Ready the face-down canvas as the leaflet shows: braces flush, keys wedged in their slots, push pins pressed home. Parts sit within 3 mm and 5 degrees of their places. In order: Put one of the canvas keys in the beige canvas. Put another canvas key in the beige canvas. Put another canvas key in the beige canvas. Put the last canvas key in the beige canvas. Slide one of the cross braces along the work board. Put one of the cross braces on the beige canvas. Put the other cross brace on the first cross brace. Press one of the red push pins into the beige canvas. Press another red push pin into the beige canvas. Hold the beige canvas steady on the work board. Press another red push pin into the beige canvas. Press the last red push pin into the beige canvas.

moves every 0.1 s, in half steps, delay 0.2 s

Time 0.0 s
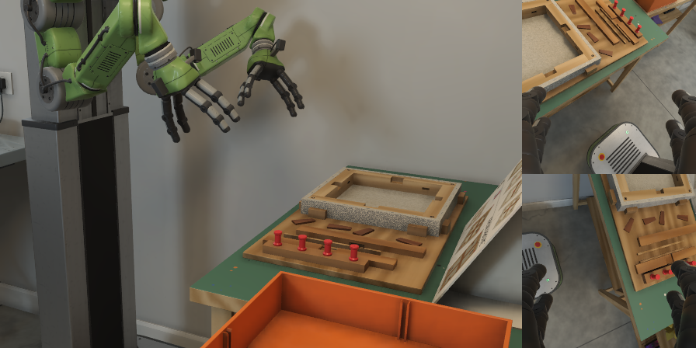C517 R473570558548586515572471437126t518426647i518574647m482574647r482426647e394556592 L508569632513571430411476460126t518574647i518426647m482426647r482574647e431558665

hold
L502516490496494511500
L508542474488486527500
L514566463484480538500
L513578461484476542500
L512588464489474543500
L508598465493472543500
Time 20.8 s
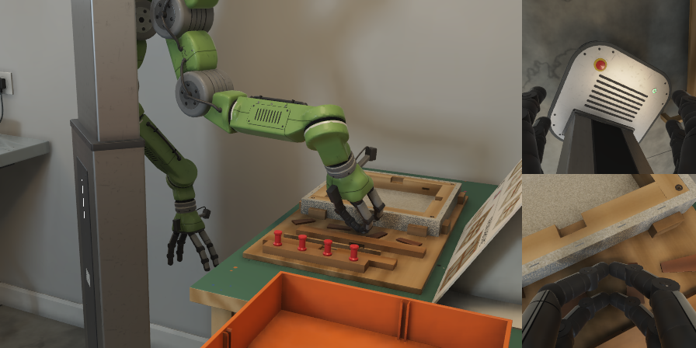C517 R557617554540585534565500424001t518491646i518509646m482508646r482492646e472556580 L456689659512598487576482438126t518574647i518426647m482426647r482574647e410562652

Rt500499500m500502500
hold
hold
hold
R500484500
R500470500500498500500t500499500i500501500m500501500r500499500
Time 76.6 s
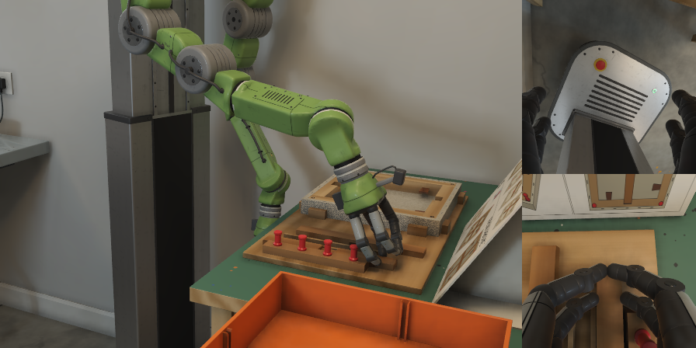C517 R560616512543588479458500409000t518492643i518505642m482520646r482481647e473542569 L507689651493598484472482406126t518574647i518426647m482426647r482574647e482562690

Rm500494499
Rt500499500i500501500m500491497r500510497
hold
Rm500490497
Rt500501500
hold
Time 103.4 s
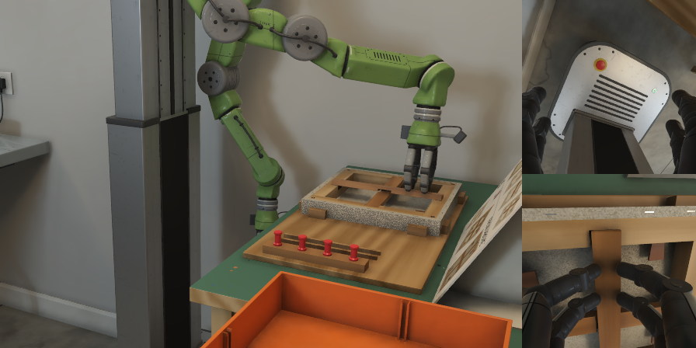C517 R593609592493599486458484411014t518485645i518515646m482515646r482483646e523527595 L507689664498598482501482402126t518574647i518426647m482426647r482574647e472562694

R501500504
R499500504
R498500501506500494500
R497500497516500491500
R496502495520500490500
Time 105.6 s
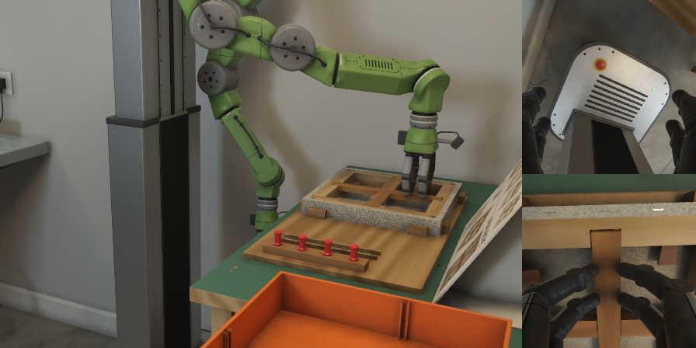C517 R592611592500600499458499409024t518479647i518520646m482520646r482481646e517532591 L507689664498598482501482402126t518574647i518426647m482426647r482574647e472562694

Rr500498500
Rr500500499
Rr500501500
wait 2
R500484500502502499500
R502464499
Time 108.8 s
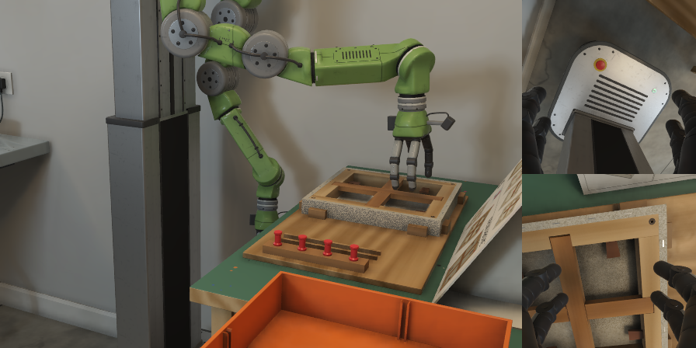C517 R585600577509600495448501415094t518443647i518553647m482553647r482446647e504535587 L507689664498598482501482402126t518574647i518426647m482426647r482574647e471562694

R468502443493510492500t500508499i500488488m500489490r500511491e459518489
R468502443493512492500t500509499i500488486m500488485r500512486e462516491
R469500445493512492500t500509495i500489489m500489488r500511487e464516492
R468500443491512492500t500509492i500490495m500489493r500511492e465516494
R468502443491512492500t500509489i500490499m500489498r500510497e465514494
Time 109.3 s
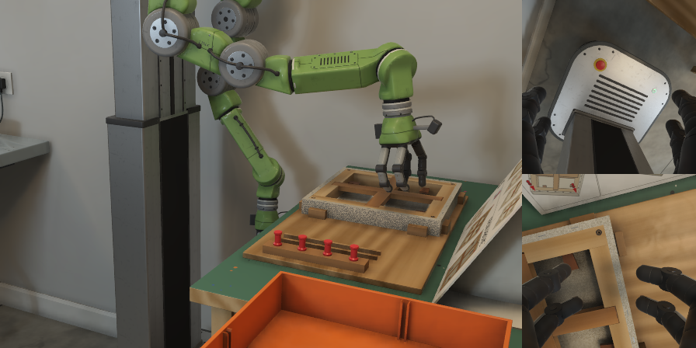C517 R576600560517598488438501421058t518457645i518531632m482532633r482467634e491541583 L507689664498598482501482402126t518574647i518426647m482426647r482574647e472562694

R468502443491512492500t500512489i500495500m500495500r500506500e467516495 Le502500499
R469502445493510492500t500510492i500495500m500495500r500505500
R469502445491510492500t500508496i500496500m500496500r500505500
R469502445491512492500t500507499m500496500
R469500445491512492500t500506500
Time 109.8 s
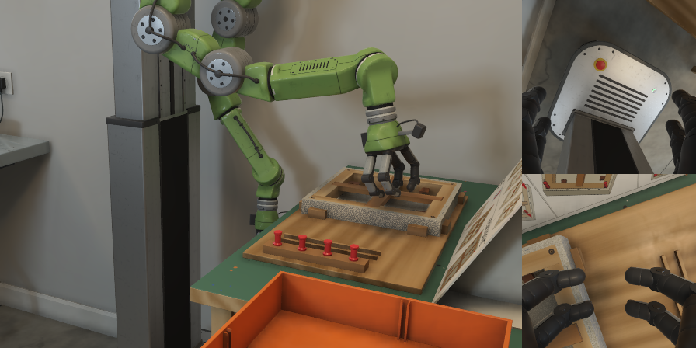C517 R568601544522595480431501428032t518473631i518521631m482522631r482478631e482545582 L507689664498598482501482402126t518574647i518426647m482426647r482574647e472562694

R469500445491512492500t500505500
R469502445492512494500t500501500
R469502445492512494500t500501498i500496498m500495498r500504498
R469502445491512492500t500502500i500500499m500499500r500500499
R469500445489512493500t500502500i500501500m500501500r500499500
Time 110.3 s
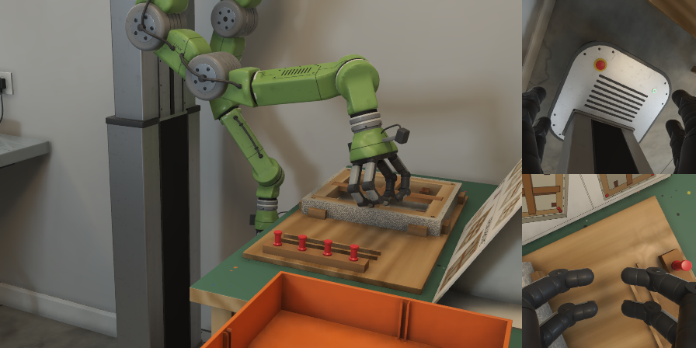C517 R561601529525592471423501436024t518479631i518519631m482519630r482481630e476547581 L507689664498598482501482402126t518574647i518426647m482426647r482574647e472562694

R469500445490512495500m500502501r500498501
R469502445490510495500
R469502445489510493500
R469502447490512495500
R471508452492512494500
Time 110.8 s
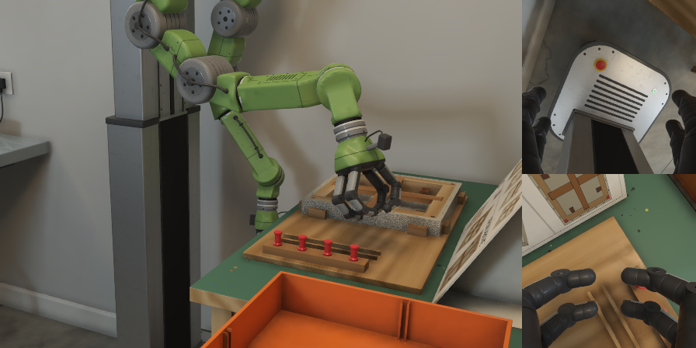C517 R553602515527588462418500443023t518481631i518519630m482519631r482480630e472549581 L507689664498598482501482402126t518574647i518426647m482426647r482574647e472562694

R479524465493508496500
R487534479495504497500
R493524490
hold
hold
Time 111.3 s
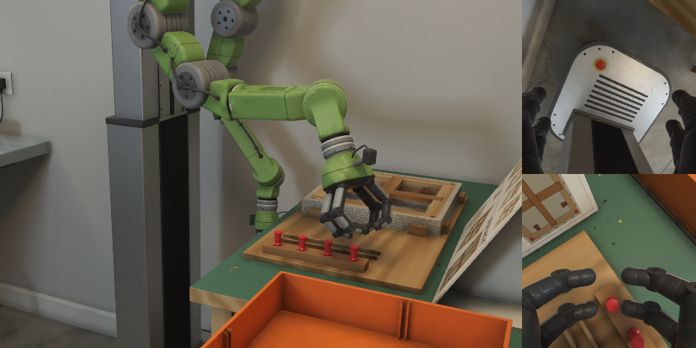C517 R548607505527585455414501449023t518481631i518519630m482519631r482480630e470551581 L507689664498598482501482402126t518574647i518426647m482426647r482574647e472562694

hold
hold
R498508501
R496516501
R496522501
R497524503498500501500
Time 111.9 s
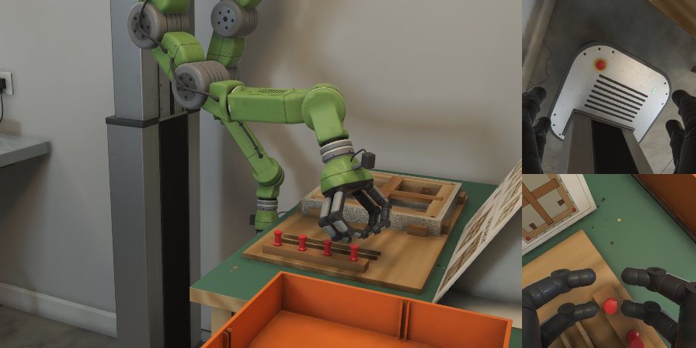C517 R547609505527585455414500449023t518481631i518519630m482519631r482480630e470552581 L507689664498598482501482402126t518574647i518426647m482426647r482574647e472562694

R497526503
R499526502
R500514500
R500504500
hold
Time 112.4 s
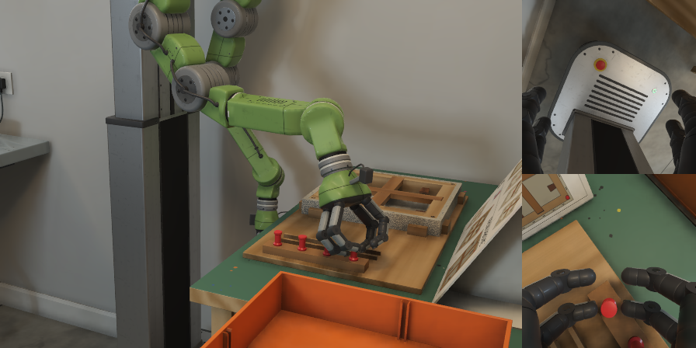C517 R547615505527585454414500449023t518481631i518519630m482519631r482480630e470553581 L507689664498598482501482402126t518574647i518426647m482426647r482574647e472562694

Rt500503500i500497500m500497500r500503500
Rt500505500i500495500m500495500r500505500
Rt500505500m500495500
Rt500504500i500495500m500495500r500505500
Rt500503500i500495500m500495500r500505500
Ri500495500m500495500r500505500
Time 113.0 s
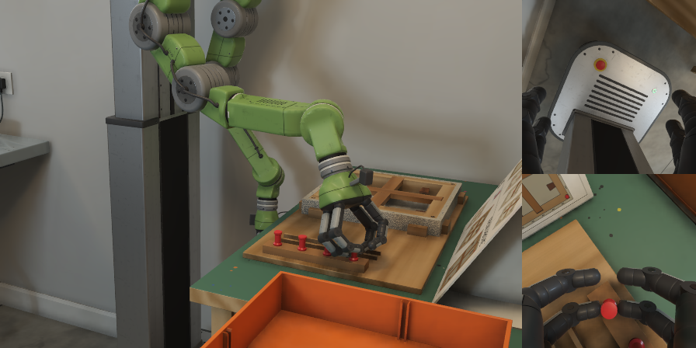C517 R547615505527585454414500449012t518486631i518514631m482514631r482485631e470553581 L507689664498598482501482402126t518574647i518426647m482426647r482574647e472562694

Rt500503500i500495500m500499500r500501500
Rt500504500i500495500m500500499r500500499
Rt500504500i500495500
Rt500504500i500495500
Rt500504500i500497500
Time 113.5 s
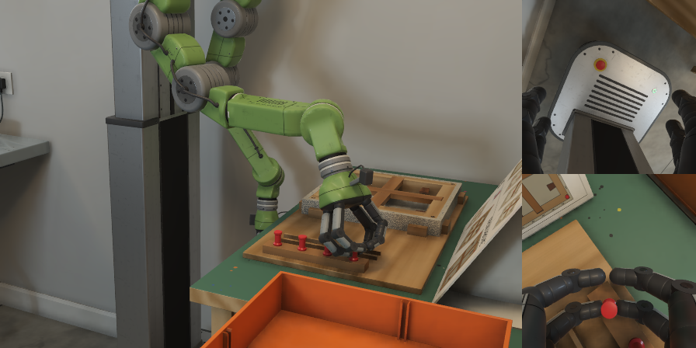C517 R547615505527585454414500449000t518491631i518507631m482513631r482487631e470553581 L507689664498598482501482402126t518574647i518426647m482426647r482574647e472562694

Rt500502500i500499500
Rt500501498i500497497m500496498r500503498
Ri500496497
Rt500501498i500495497m500496498r500504498
Rt500502499m500496499r500504499
hold
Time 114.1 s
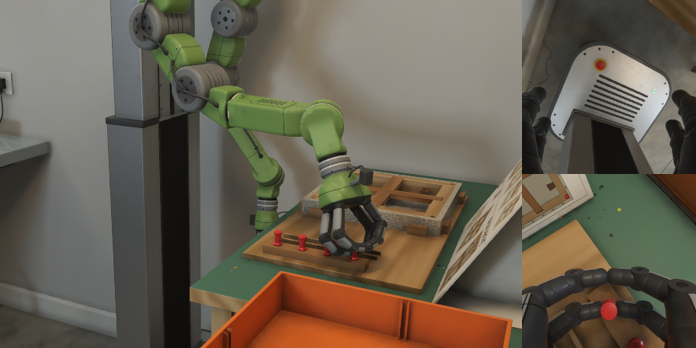C517 R547615505527585454414500449000t518492630i518505630m482512630r482487630e470553581 L507689664498598482501482402126t518574647i518426647m482426647r482574647e472562694

R498496501i500497499
R498480501
R501460502
R505446511500498500500
R513444523500494500500
R537460554500482500500
R557484585502472499500t500501499i500497498
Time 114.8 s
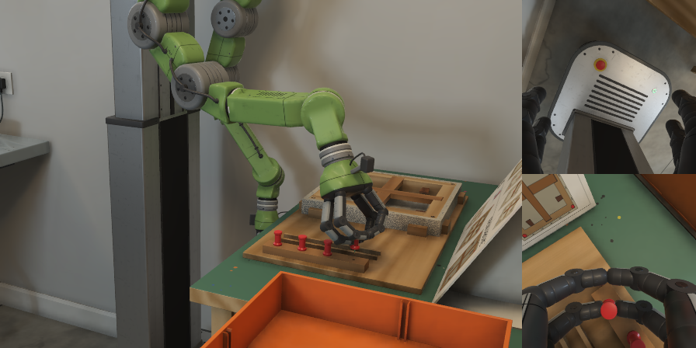C517 R548606507528584454415500448000t518492630i518505631m482512631r482487630e469551582 L507689664498598482501482402126t518574647i518426647m482426647r482574647e472562694

R569496602500468500500
R572500608500466500500
R572500608502466499500
R570500608502466499500
R570500608502464499500
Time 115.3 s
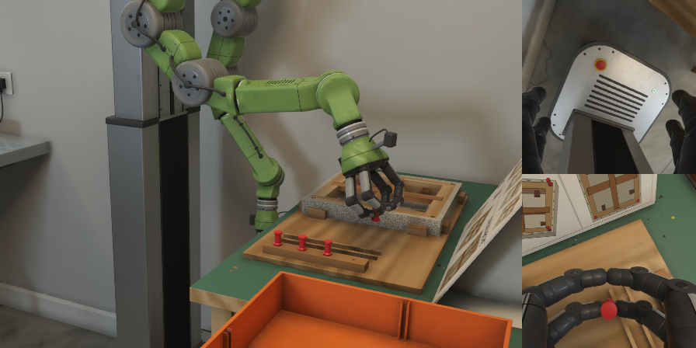C517 R564603530538584462431499428000t518492630i518505630m482512631r482487630e470550585 L507689664498598482501482402126t518574647i518426647m482426647r482574647e472562694

R570498608502464499500
R569500609502466499500
R571500610502464499500
R570500608502464499500
R570498608502464499500
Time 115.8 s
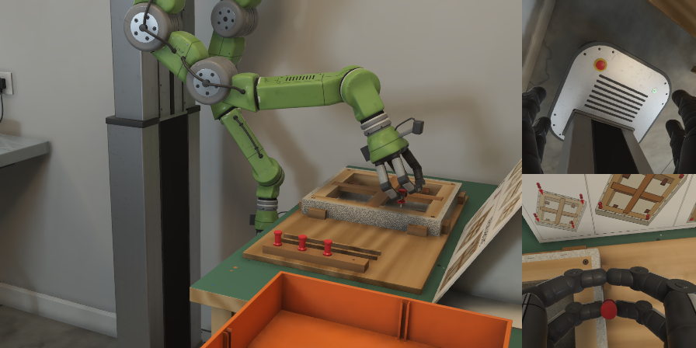C517 R582603556547585475453499412000t518492630i518505630m482512631r482487630e477550587 L507689664498598482501482402126t518574647i518426647m482426647r482574647e472562694

R569500609502466499500
R569498609501466498500
R566498607501464498500
R566498607502464499500
R566498607502466499500t500501499
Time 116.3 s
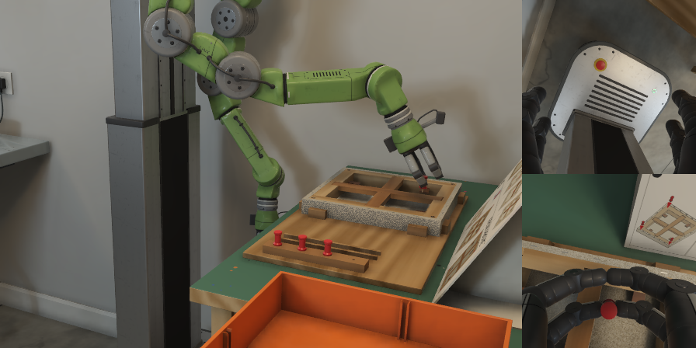C517 R602603588552585492486499401000t518492630i518505630m482512631r482487630e494546592 L507689664498598482501482402126t518574647i518426647m482426647r482574647e472562694

R567498605502466499500
R561506584502472499500
R551512558501482498500
R528510529
R507502508502496499500
